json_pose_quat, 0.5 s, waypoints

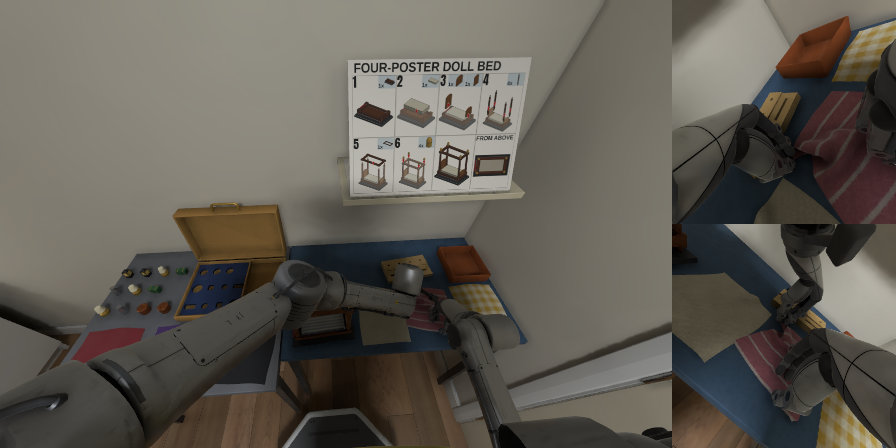R 407 -366 16, -3 -1 -100, 99 13 -3, 22, tips 15 31 134, 25 69 135, 7 70 135, -11 43 71. L 544 -293 16, -1 4 -100, -86 52 3, 2, tips 17 -41 134, 26 -60 135, 7 -59 135, -11 -43 72. Base. Head -4 45. Camera 134 -8 785, 70 -5 -71, -7 -100 0
{"right": {"position": [0.407, -0.366, 0.016], "rotation": [0.007, -0.659, -0.752, 0.013], "gripper": 0.022, "thumb": [0.015, 0.031, 0.134], "index": [0.025, 0.069, 0.135], "middle": [0.007, 0.070, 0.135], "ring": [-0.011, 0.043, 0.071]}, "left": {"position": [0.544, -0.293, 0.016], "rotation": [0.005, -0.491, 0.871, 0.022], "gripper": 0.002, "thumb": [0.017, -0.041, 0.134], "index": [0.026, -0.060, 0.135], "middle": [0.007, -0.059, 0.135], "ring": [-0.011, -0.043, 0.072]}, "base": [0.000, 0.000, 0.000], "head": [-0.069, 0.785]}

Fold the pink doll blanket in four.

{"right": {"position": [0.393, -0.369, 0.014], "rotation": [0.007, -0.659, -0.752, 0.014], "index": [0.026, 0.070, 0.135], "middle": [0.006, 0.070, 0.135]}, "left": {"position": [0.544, -0.292, 0.014], "rotation": [0.006, -0.492, 0.870, 0.024], "gripper": 0.003, "index": [0.027, -0.061, 0.136]}}
